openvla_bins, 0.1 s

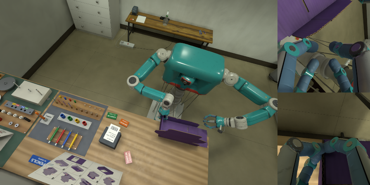R 187 198 1129, -9 69 72, 61 61 -51, 6, tips 0 -5 116, 7 0 117, 0 15 119, -11 0 119. L 501 215 1044, -74 9 67, -67 -16 -72, 26, tips 0 20 123, 20 0 123, 0 -20 123, -20 0 123. Base. Camera 1077, 8 -52 -85

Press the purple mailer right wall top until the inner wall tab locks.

128 128 128 128 128 128 0 128 128 128 128 128 128 128 128 128 128 128 128 132 127 132 143 117 116 53 128 128 128 128 128 128 128 128 128 128 128 128 128 128 128
